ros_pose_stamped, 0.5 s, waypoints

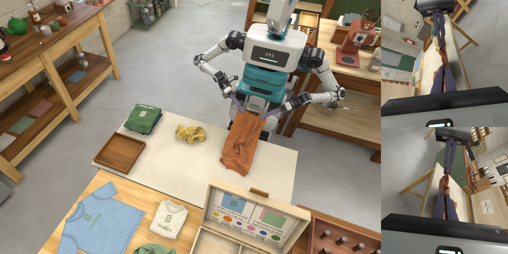R 361 -53 956, 44 78 -45, 70 2 71, 5. L 359 70 955, 48 -75 -45, -71 -2 -71, 5. Base. Camera 1424 68 2018, -59 -26 -76, -40 91 0
right_pose: {position: {x: 0.3607, y: -0.0532, z: 0.9562}, orientation: {x: -0.466, y: -0.713, z: -0.522, w: 0.036}}
right_gripper: {position: 0.0052}
left_pose: {position: {x: 0.3590, y: 0.0696, z: 0.9554}, orientation: {x: 0.490, y: -0.698, z: 0.522, w: 0.021}}
left_gripper: {position: 0.0052}
base: {forward: 0.0000, left: 0.0000, turn_left: 0.000}

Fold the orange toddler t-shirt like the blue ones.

right_pose: {position: {x: 0.3610, y: -0.0530, z: 0.9560}, orientation: {x: -0.465, y: -0.713, z: -0.524, w: 0.033}}
right_gripper: {position: 0.0046}
left_pose: {position: {x: 0.3589, y: 0.0697, z: 0.9553}, orientation: {x: 0.487, y: -0.698, z: 0.524, w: 0.017}}
left_gripper: {position: 0.0044}
base: {forward: 0.0002, left: 0.0000, turn_left: 0.000}
